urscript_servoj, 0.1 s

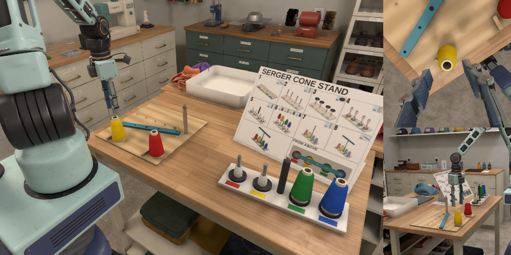R joints -64 26 -32 117 20 42 41, 366 256 158, 0 0 -100, -35 -94 0, 57. Torso joints 409. Base. Camera -137 -479 597, 67 50 -54, 58 -81 -3
servoj([-1.1213, 0.4482, -0.5550, 2.0458, 0.3406, 0.7346, 0.7176])
rq_move(150)
set_torso([0.409])
set_base([0.000, 0.000, 0.0000])

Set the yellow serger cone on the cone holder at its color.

servoj([-1.1116, 0.4624, -0.5445, 2.0493, 0.3525, 0.7180, 0.7080])
set_base([0.000, 0.000, -0.0001])
